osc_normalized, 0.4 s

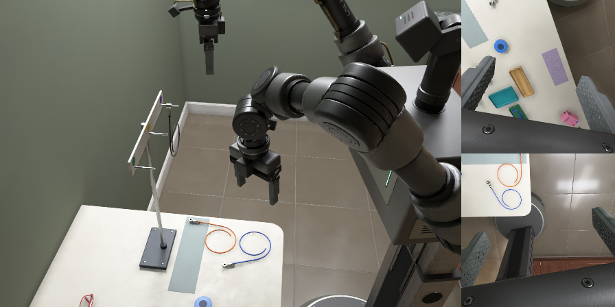R 524 -312 1415, 0 0 -100, 0 -100 0, 110. L 435 55 1271, -9 3 -100, -67 74 8, 88. Camera 558 746 1992, -7 -75 -66, -100 9 0

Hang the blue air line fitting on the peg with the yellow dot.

[0.000, 0.000, 0.000, 0.000, 0.000, 0.000, -1.00, 0.098, -0.091, -0.314, 0.025, 0.010, 0.459, -0.60]
